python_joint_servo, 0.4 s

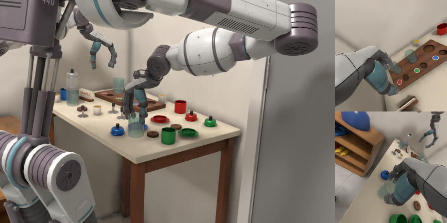R joints 87 43 -112 130 37 -42 38, 407 24 95, 0 0 -100, 37 93 0, 50, tips 22 19 153, 34 90 155, 9 90 154. L joints 45 49 -22 84 60 -65 -12, 764 467 171, 1 1 -100, -94 34 0, 71, tips 21 -12 154, 34 -104 155, 9 -104 155. Torso joints 542. Base. Camera -803 -813 581, 82 48 -30, 51 -86 4
right.servo_j([1.513, 0.743, -1.949, 2.262, 0.637, -0.735, 0.659])
right.gripper.move(0.050)
right.move_thumb(0.022, 0.019, 0.153)
right.move_index(0.034, 0.090, 0.155)
right.move_middle(0.009, 0.090, 0.154)
left.servo_j([0.791, 0.863, -0.375, 1.471, 1.055, -1.143, -0.201])
left.gripper.move(0.071)
left.move_thumb(0.021, -0.012, 0.154)
left.move_index(0.034, -0.104, 0.155)
left.move_middle(0.009, -0.104, 0.155)
torso.move(0.542)
base.move(0.000, 0.000, 0.000)

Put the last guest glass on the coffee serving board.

right.servo_j([1.536, 0.649, -1.843, 2.153, 0.688, -0.840, 0.815])
right.gripper.move(0.035)
right.move_thumb(0.023, 0.032, 0.151)
right.move_index(0.034, 0.084, 0.154)
right.move_middle(0.009, 0.083, 0.153)
left.servo_j([0.791, 0.864, -0.375, 1.472, 1.054, -1.143, -0.200])
left.gripper.move(0.072)
left.move_thumb(0.021, -0.013, 0.154)
left.move_index(0.034, -0.103, 0.155)
